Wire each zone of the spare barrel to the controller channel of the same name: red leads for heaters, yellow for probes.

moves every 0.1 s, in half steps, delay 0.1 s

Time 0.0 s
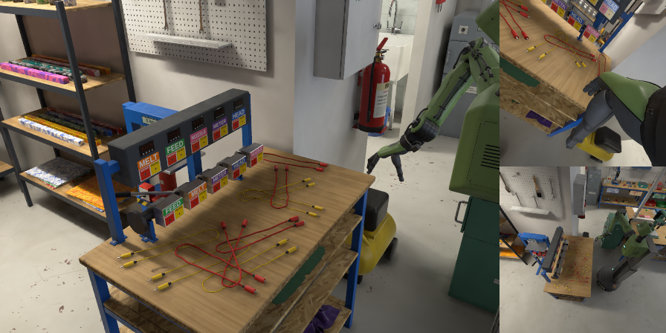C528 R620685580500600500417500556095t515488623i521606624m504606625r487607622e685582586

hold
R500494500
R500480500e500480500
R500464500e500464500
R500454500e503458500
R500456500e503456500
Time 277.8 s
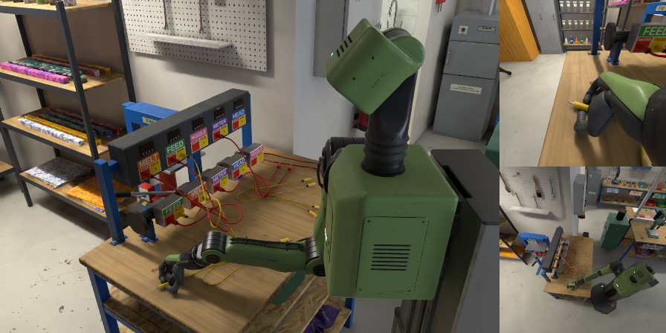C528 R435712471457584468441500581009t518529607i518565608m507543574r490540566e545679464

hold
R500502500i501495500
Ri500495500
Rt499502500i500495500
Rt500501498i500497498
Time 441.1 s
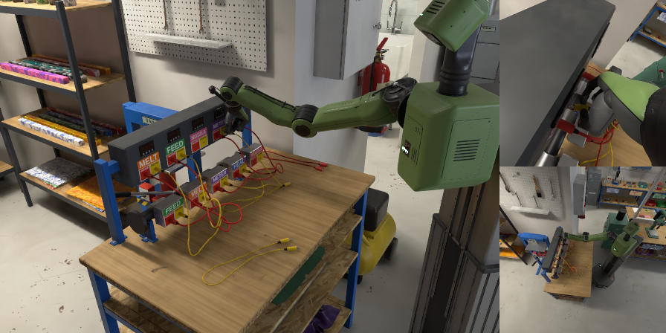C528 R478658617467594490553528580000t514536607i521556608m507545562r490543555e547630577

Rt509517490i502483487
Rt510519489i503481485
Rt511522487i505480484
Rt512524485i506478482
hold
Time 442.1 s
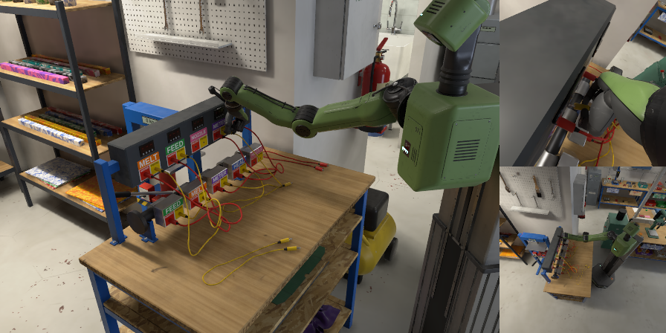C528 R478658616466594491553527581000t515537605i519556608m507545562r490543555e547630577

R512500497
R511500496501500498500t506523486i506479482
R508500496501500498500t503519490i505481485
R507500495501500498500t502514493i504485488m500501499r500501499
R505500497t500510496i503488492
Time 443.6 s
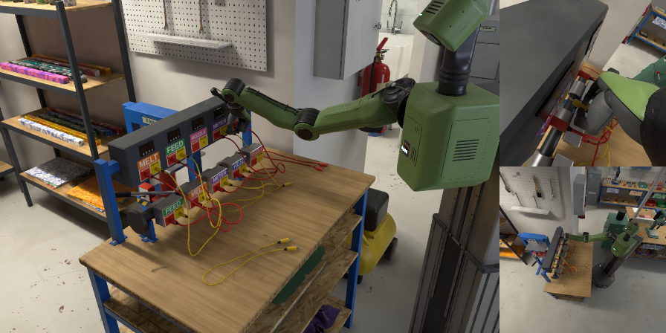C528 R481658615468595493554524581001t521535607i519556607m507546562r490543555e549633578

hold
Ri497488491
hold
hold
Ri501489493
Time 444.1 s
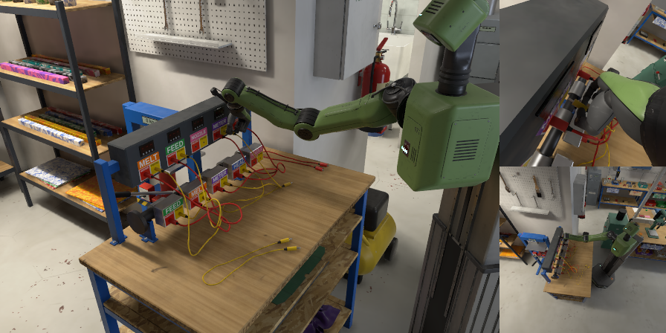C528 R481658615468595493554524581001t520535607i520556607m507546562r490543555e549633578

hold
hold
Ri499488492
hold
Rt501510495i498489492
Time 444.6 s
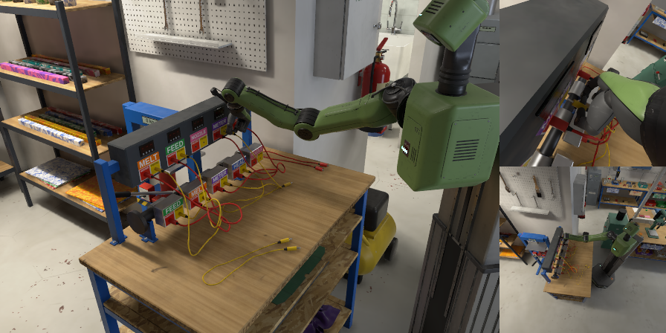C528 R481658615468595493554524581001t520535607i523556607m507546562r490543555e549633578

R503494500506496502500t501508496i498491494
R505486497512490504500t500507496i497492495
R509482495513488505500i497494496
R511482493516486505500t500507497i499495497
R514484488519482505500t500506497i500496498
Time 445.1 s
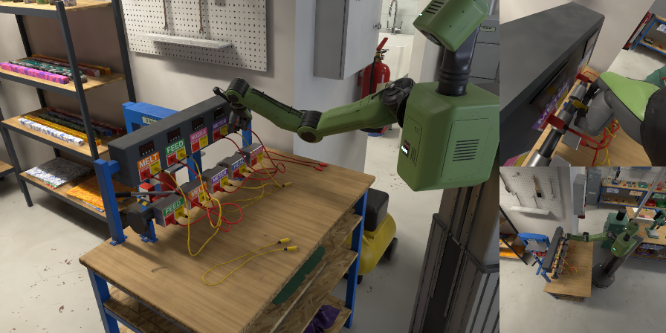C528 R482655615466594498548519586001t520535607i519556607m507546562r490543555e552636579

R516484482523478506500
R525488468528472507500
R532496456531466506500
R537512443528460504500t500507497i501495497
R539526431524458501500i501494497
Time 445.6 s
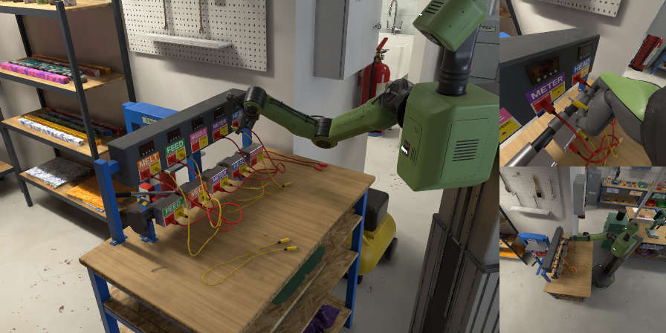C528 R489653608459590511523499597001t520535607i519557607m507546562r490543555e565645585

R538540423520454500500t500508496i501493496
R536552419516452500500t501509496i502492496
R537564417510452497500t501510495i502491495
R536570419505454497500
R536576421500456497500
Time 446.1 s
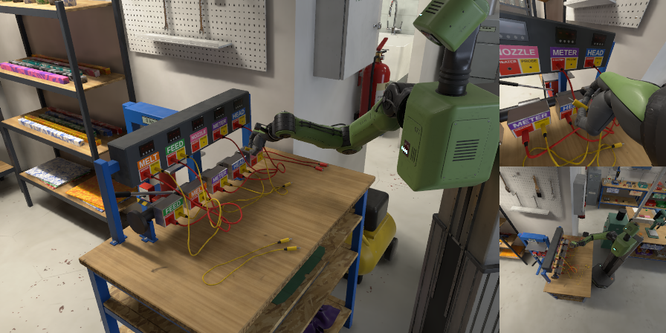C528 R498664590455589508486484598001t519535607i519557607m507546562r490543555e586654589

R536580424495458496500t500509495
R539580427492462497500
R543578429490464497500
R546580432486468499500
R545582439483472499500
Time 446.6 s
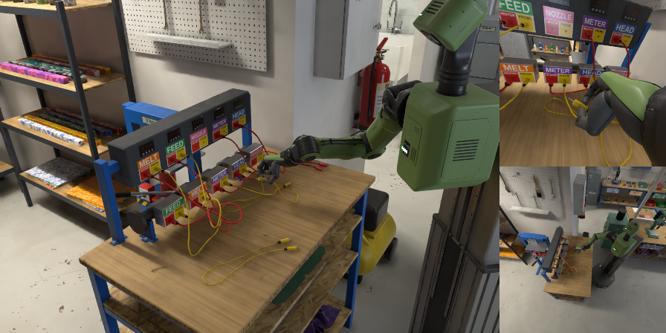C528 R510686569458590486448489585001t519536606i519557607m507546562r490543555e606659588

R534592456482480501500
R521598473482486501500
R510592487486492499500
R504576495
R501544498497498498500
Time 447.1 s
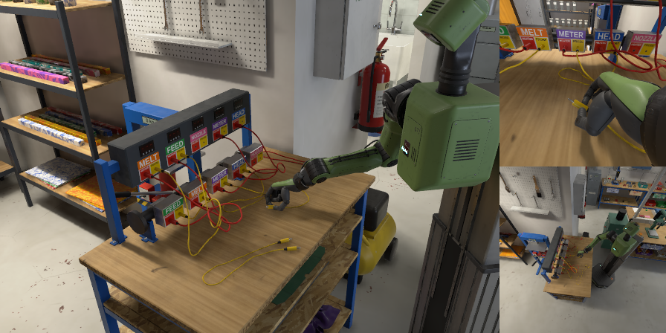C528 R516709560462587468437501578001t519536606i519557607m507546562r490543555e621664582

R500516500t501507497i501492496
R502504501t500506498i500493497
Rt500507497i501492496
Rt500508497
R500506503t500507497i501493497
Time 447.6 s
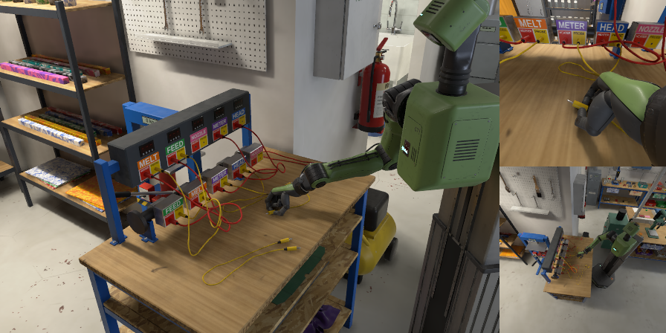C528 R516712560462587467436501577001t519535606i519557607m507546562r490543555e621665579

R500508503t500505498i501494497
Ri501495498
Rt500504498
Rt500504499
R502506504
